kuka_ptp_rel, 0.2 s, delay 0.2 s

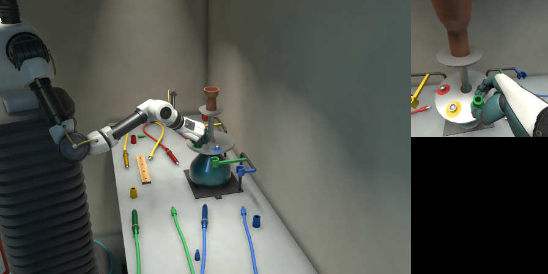R joints 6 34 105 25 -62 61, 526 -379 222, 35 42 -84, 76 -65 0, 28, tips 15 25 124, 24 68 126, 6 68 125, -10 41 65, -22 39 59. Torso joints 432. Base. Camera -152 -1603 922, 45 77 -44, 87 -50 1

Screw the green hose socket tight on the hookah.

PTP_REL {A1 -0.08, A2 -0.67, A3 0.19, A4 -1.75, A5 -0.43, A6 0.79}
GRIP(24.3)
SET_thumb({thumb_x -0.2, thumb_y 1.8, thumb_z 1.0})
SET_index({index_x 0.0, index_y -5.1, index_z 0.0})
SET_middle({middle_x 0.0, middle_y -3.9, middle_z 0.0})
